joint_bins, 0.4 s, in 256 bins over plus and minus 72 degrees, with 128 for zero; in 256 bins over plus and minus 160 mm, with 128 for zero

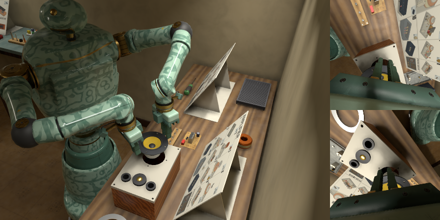R joints 97 18 -82 93 -130 105 138, 521 -16 204, 11 15 -98, -99 13 -9, 13. L joints 125 26 -120 97 -97 79 126, 532 126 206, 11 -1 -99, 99 -9 11, 15. Torso joints 273. Base. Camera 1134 -411 963, -59 52 -62, 66 76 0

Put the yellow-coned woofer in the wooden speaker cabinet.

127 127 128 126 127 127 129 31 127 127 128 126 128 127 126 34 128 128 128 128
